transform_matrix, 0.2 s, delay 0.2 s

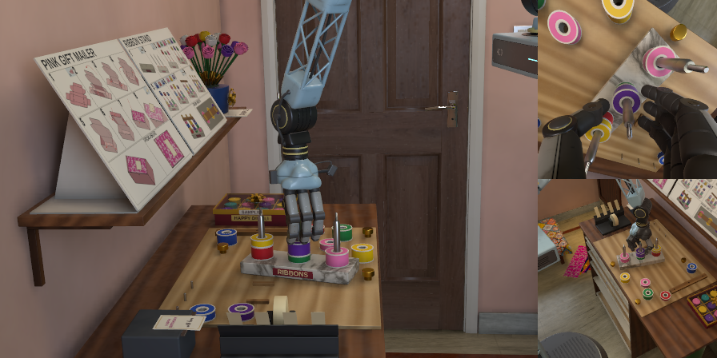R 675 22 116, 0 4 -100, -24 97 4, 57, tips 0 -42 176, 30 31 177, 0 38 179, -30 31 178. Camera 799 1703 680, -3 -97 -25, -100 5 -4
matrix: -0.972 -0.236 -0.002 0.675 -0.236 0.971 0.045 0.022 -0.009 0.044 -0.999 0.116; gripper: 0.057; thumb: 0.000 -0.042 0.176; index: 0.030 0.031 0.177; middle: 0.000 0.038 0.179; ring: -0.030 0.031 0.178

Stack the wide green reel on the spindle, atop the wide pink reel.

matrix: -0.964 -0.265 -0.008 0.661 -0.265 0.963 0.041 0.001 -0.003 0.041 -0.999 0.187; gripper: 0.088; thumb: 0.000 -0.060 0.176; index: 0.030 0.054 0.178; middle: 0.000 0.054 0.178; ring: -0.030 0.054 0.178
